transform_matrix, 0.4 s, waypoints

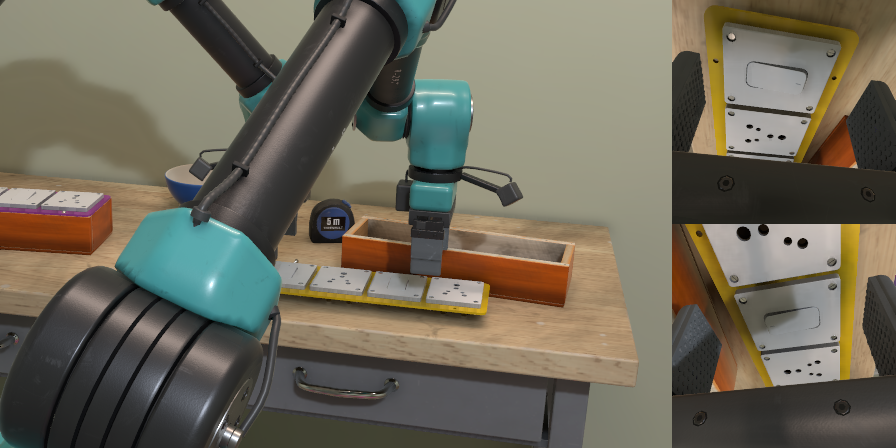R 715 -98 80, 0 0 -100, -94 -33 0, 94. L 646 107 78, 0 0 -100, 95 33 0, 94. Camera -400 -595 506, 82 48 -31, 51 -86 3
right matrix: 0.330 -0.944 -0.002 0.715 -0.944 -0.330 -0.004 -0.098 0.004 0.003 -1.000 0.080; gripper: 0.094
left matrix: -0.326 0.945 0.002 0.646 0.945 0.326 -0.003 0.107 -0.003 0.001 -1.000 0.078; gripper: 0.094

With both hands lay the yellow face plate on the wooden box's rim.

right matrix: 0.330 -0.944 -0.001 0.715 -0.944 -0.330 -0.004 -0.098 0.004 0.003 -1.000 0.050; gripper: 0.091
left matrix: -0.319 0.948 0.003 0.646 0.948 0.319 0.000 0.107 -0.001 0.003 -1.000 0.048; gripper: 0.091
